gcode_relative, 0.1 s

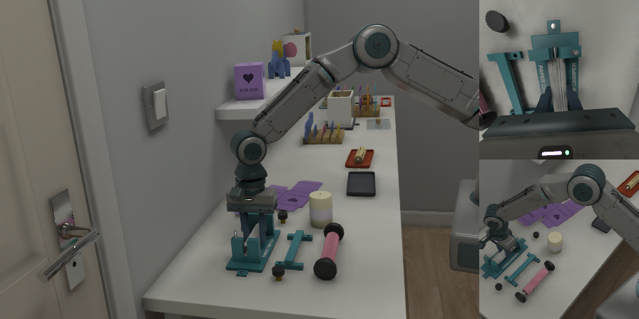R 590 297 33, 1 0 -100, 98 19 1, 29. Base. Camera 122 1201 543, 46 -84 -30, -89 -45 -8

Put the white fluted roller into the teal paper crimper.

G91 G1 X0.0 Y0.0 Z0.0 A0.2 B0.2 C0.0 S0.0
